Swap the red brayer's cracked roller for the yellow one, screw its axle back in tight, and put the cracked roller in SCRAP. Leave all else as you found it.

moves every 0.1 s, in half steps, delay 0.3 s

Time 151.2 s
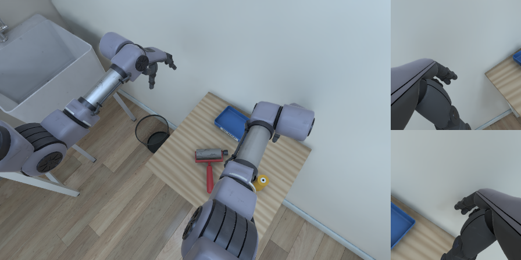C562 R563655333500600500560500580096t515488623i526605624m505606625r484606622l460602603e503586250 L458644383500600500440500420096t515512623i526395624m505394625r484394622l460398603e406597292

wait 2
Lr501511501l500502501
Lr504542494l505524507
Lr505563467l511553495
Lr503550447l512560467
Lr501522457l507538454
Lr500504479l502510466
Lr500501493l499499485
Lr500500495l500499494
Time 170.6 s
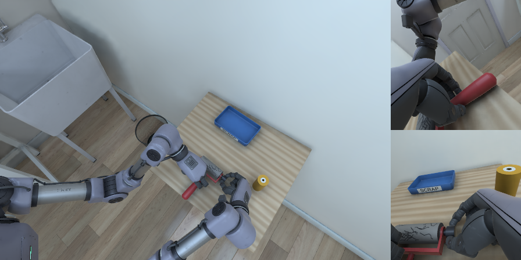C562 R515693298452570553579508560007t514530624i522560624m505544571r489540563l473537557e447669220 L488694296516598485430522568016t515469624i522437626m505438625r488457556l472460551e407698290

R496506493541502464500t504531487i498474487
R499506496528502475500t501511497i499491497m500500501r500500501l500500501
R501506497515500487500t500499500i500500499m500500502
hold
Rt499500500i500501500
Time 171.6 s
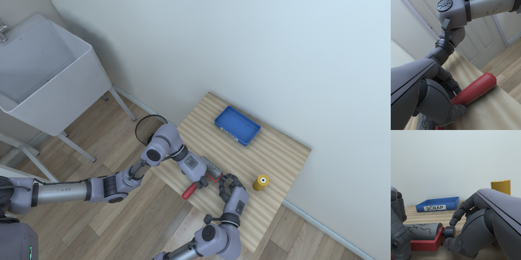C562 R516694297474559576574462555011t515526624i522561624m505544569r489540561l473537556e438690214 L488694296516598485430522568016t515469624i522437626m505438625r488457556l472460551e407698290

R503478495493488471500i500498500
R508474500484478444500
R513472507479468421500t501502500
R511476513475462407500
R509484516476460403500m500500501
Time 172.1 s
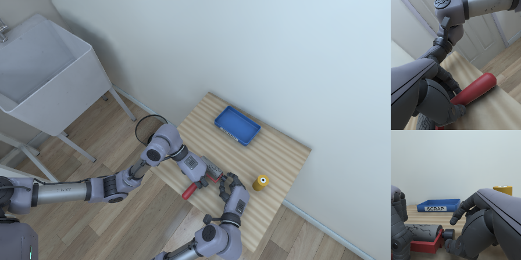C562 R516692297477563574568457559015t514523624i522564624m505544569r489540561l473537556e439689214 L488694296516598485430522568016t515469624i522437626m505438625r488457556l472460551e407698290

R507492517479458402500t500499500i500503501m500500503r500500503l500500502
R507492517481456399500t500499500i500504501m500500504r500500504l500500503
R509494514481456399500i500504501m500500504l500500503
R511496513484456402500i500503501r500500502
R512498511486452402500l500500501
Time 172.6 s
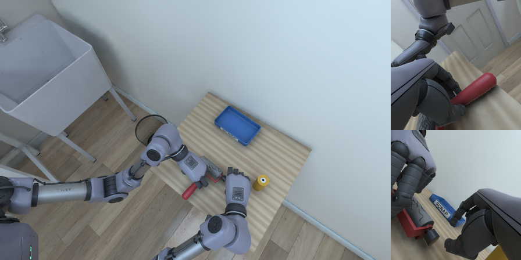C562 R521687300517580557499442582014t515525624i522563624m505544570r489540562l473537556e445677217 L488694296516598485430522568016t515469624i522437626m505438625r488457556l472460551e407698290

R512498511488450401500m500500501r500500501
R513504508490450402500t500500501
R513510507493454412500
R507518502495466432500
R502524499497476457500
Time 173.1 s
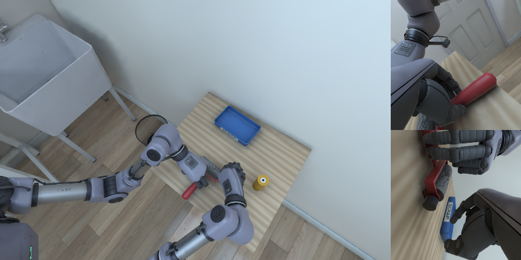C562 R526684305557553563430491571017t515524624i522568626m505543574r489540566l473537559e448668220 L488694296516598485430522568016t515469624i522437626m505438625r488457556l472460551e407698290

R497530497498488480500
R495526491
R486516481
R479506467498500501500i500501500
R468504460i500502500
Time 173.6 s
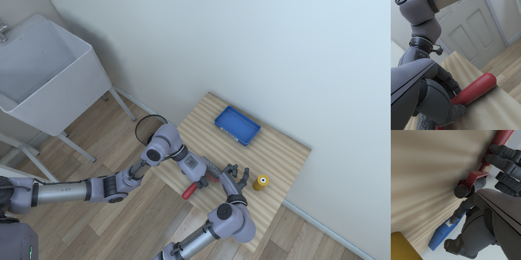C562 R528687306558525578420534549017t515524625i522568626m505543574r489540566l473537559e450664219 L488694296516598485430522568016t515469624i522437626m505438624r488457556l472460551e407698290

R460506460i500503500
R453510464i500505500
R453510471
R467512481i501507501
Ri501509502
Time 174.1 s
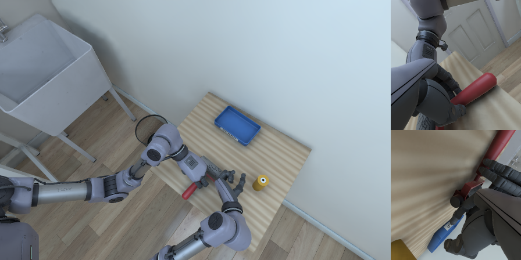C562 R523686299558525578420535549015t515524625i522565625m505543574r489540566l473537559e442681218 L488694296516598485430522568016t515469624i522437626m505438624r488457556l472460551e407698290

Ri501509502
Ri501510502
R492510496i501510501
R492502496i501511501
R496492499
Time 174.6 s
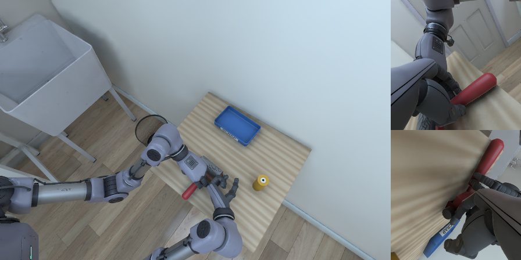C562 R518686297558525578420535549015t515524625i522565625m505543574r489540566l473537559e439685218 L488694296516598485430522568016t515469624i522437626m505438624r488457556l472460551e407698290

R519492515i501510501
R544496532500500500500i500504501
R551504541i500496500
R538516540i499493500
R518524524
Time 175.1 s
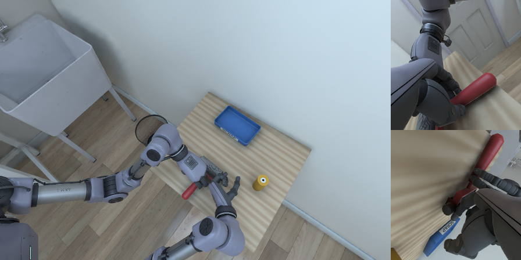C562 R521685299558525578420535548021t515524625i523576626m505543574r489540566l473537559e441682218 L488694296516598485430522568016t515469624i522437626m505438625r488457556l472460551e407698290

R503524503i500496499
R489514485
R480506469
R468506460
R462506460i500503501
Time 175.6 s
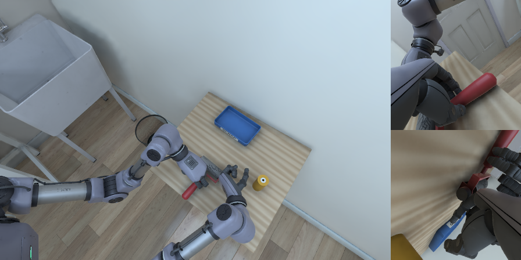C562 R528688306558525578420534549017t515524625i522568626m505543574r489540566l473537559e449665219 L488694296516598485430522568016t515469624i522437626m505438625r488457556l472460551e407698290

R454512462
R452510469i500505501
R464504480i500506501
R485496492i501508501
R516490512i501508501
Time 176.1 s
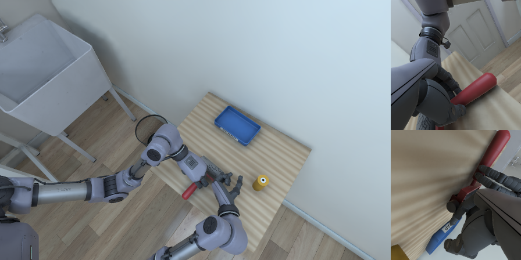C562 R521686298558525578420535549015t515524625i522564625m505543574r489540566l473537559e442681218 L488694296516598485430522568016t515469624i522437626m505438624r488457556l472460551e407698290

R543492529i500505500
R548504539i500499500
R540516542i500496500
R519522526
R504522505
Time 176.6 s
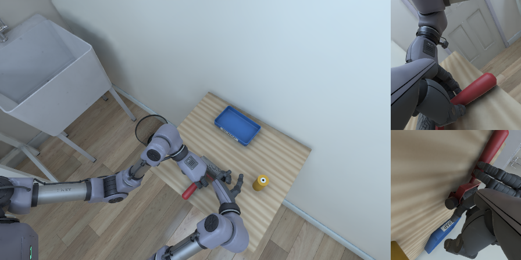C562 R525685303557525578420535548019t515524625i523572626m505543574r489540566l473537559e446673219 L488694296516598485430522568016t515469624i522437626m505438624r488457556l472460551e407698290

R489516485
R482506470
R471504461
R463506461i500502500
R453510464i500504500
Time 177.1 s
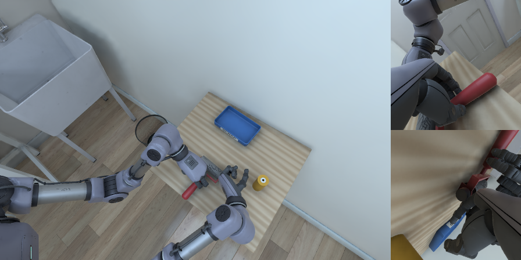C562 R528688305558525578420534549016t515524625i522567626m505543574r489540566l473537559e449667219 L488694296516598485430522568016t515469624i522437626m505438625r488457556l472460551e407698290

R451510469
R464512478i501506500
R479514488i501508500
Ri501509501
Ri501510501
